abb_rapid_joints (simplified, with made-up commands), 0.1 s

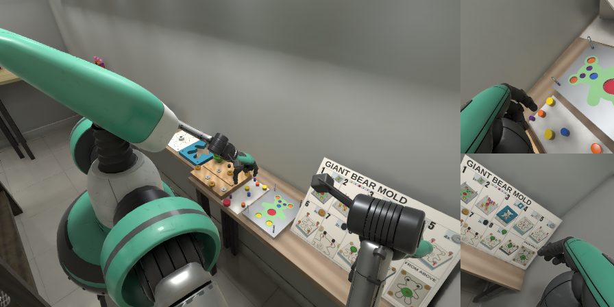R joints 1 66 46 128 78 -106 20, 338 -400 369, 0 0 -100, 100 0 0, 96, tips 15 -12 123, 21 106 124, 4 106 125, -13 107 122, -28 104 102. L joints 75 58 -92 125 38 -68 73, 444 139 110, 0 1 -100, -100 9 0, 49, tips 15 -3 124, 16 -90 125, 6 -44 75, -10 -40 66, -21 -39 60. Torso joints 348. Base. Camera -12 -479 810, 42 68 -60, 83 -55 -3
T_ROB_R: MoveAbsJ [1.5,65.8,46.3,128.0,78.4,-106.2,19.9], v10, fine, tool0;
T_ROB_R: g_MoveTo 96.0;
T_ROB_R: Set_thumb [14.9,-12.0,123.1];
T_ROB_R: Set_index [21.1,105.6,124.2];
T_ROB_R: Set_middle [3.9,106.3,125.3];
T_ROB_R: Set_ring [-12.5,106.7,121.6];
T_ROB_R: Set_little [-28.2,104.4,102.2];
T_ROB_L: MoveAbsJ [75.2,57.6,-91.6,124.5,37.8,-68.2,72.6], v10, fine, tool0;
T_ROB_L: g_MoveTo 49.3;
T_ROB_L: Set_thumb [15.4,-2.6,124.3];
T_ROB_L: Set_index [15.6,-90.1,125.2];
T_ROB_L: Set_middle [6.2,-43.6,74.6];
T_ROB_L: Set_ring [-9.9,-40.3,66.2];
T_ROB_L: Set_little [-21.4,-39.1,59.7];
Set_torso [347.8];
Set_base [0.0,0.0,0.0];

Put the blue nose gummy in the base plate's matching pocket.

T_ROB_L: MoveAbsJ [73.8,55.5,-92.2,121.5,36.1,-66.8,73.0], v150, fine, tool0;
T_ROB_L: g_MoveTo 32.7;
T_ROB_L: Set_thumb [15.3,-15.9,124.3];
T_ROB_L: Set_index [15.6,-77.2,125.2];
T_ROB_L: Set_middle [6.3,-43.6,74.9];
T_ROB_L: Set_ring [-9.9,-40.3,66.1];
T_ROB_L: Set_little [-21.6,-38.6,59.9];
